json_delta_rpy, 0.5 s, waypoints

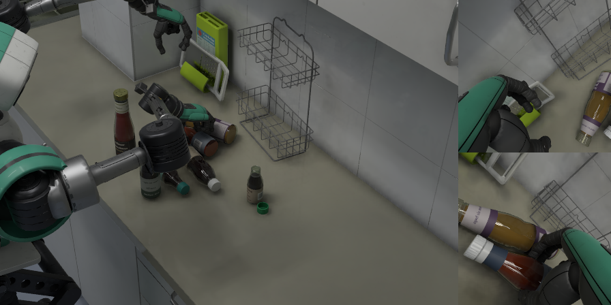R 615 50 44, 14 -5 -99, 99 4 14, 44, tips 15 17 124, 24 76 125, 6 78 125, -10 42 56, -22 42 51. L 642 200 243, 0 0 -100, -99 17 0, 43, tips 15 -18 124, 24 -76 125, 6 -76 125, -10 -41 66, -22 -39 60. Camera -303 -1362 1287, 47 64 -61, 81 -58 1

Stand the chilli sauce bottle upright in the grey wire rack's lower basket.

{"right": {"position": {"x": -0.6, "y": 0.5, "z": 17.5}, "rotation": {"roll": 0.0, "pitch": -0.1, "yaw": 0.0}, "grip": 0.31, "thumb": {"thumb_x": 4.1, "thumb_y": 43.8, "thumb_z": -17.1}, "index": {"index_x": -2.4, "index_y": -24.5, "index_z": -6.9}, "middle": {"middle_x": 0.1, "middle_y": -23.6, "middle_z": -8.0}, "ring": {"ring_x": -0.1, "ring_y": -0.5, "ring_z": 0.0}, "little": {"little_x": 0.3, "little_y": 0.2, "little_z": -0.2}}, "left": {"position": {"x": -0.6, "y": 0.0, "z": 0.3}, "thumb": {"thumb_x": 0.1, "thumb_y": 0.3, "thumb_z": 0.0}, "index": {"index_x": -0.2, "index_y": -0.2, "index_z": 0.5}, "middle": {"middle_x": 0.0, "middle_y": 0.3, "middle_z": -0.1}, "ring": {"ring_x": -0.5, "ring_y": 0.3, "ring_z": -0.1}, "little": {"little_x": 0.2, "little_y": 0.0, "little_z": 0.1}}}
